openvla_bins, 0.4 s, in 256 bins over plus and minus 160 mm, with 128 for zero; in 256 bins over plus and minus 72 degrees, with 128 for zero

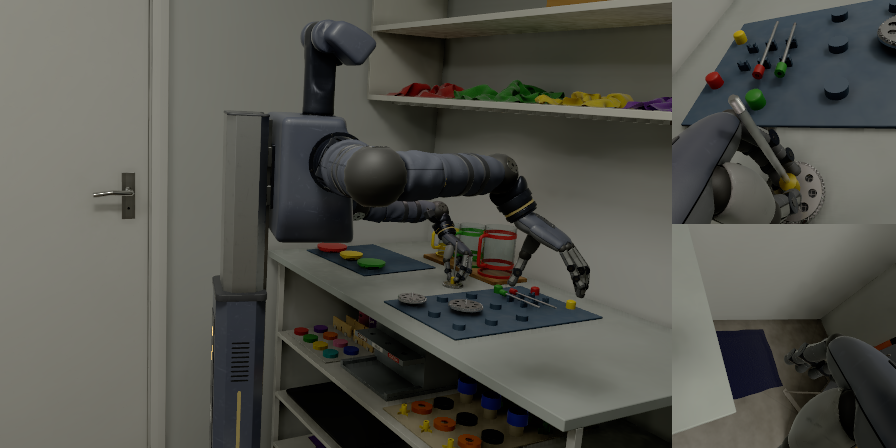R 382 110 1278, -6 98 18, 95 11 -28, 96, tips 15 -12 123, 21 106 124, 4 106 125, -13 107 122, -28 104 102. L 358 162 2142, -23 97 -11, -84 -14 52, 9, tips 14 -35 123, 24 -59 125, 5 -59 125, -10 -43 56, -22 -42 51. Base. Camera 565, 5 -98 -19

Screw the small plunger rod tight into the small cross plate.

128 128 128 128 128 128 255 128 128 128 128 128 128 128 128 128 128 128 128 128 128 128 128 127 128 130 99 123 64 129 136 129 128 120 128 128 121 129 127 128 130 128 129 130 128 128 128
